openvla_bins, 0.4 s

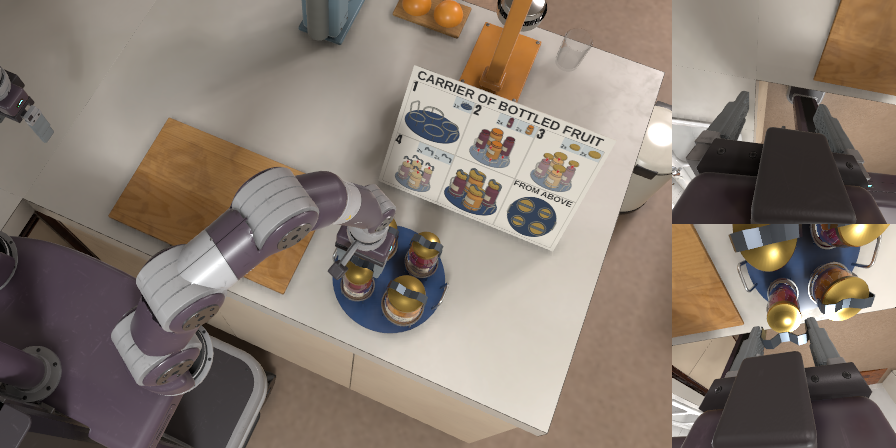R 48 72 1306, -4 43 90, 91 39 -15, 63. L -601 -193 1306, 0 36 93, 91 38 -15, 94. Base. Camera 2330, 0 -36 -93

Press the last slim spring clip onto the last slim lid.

128 137 151 128 128 128 143 128 128 128 128 128 128 255 128 128 128
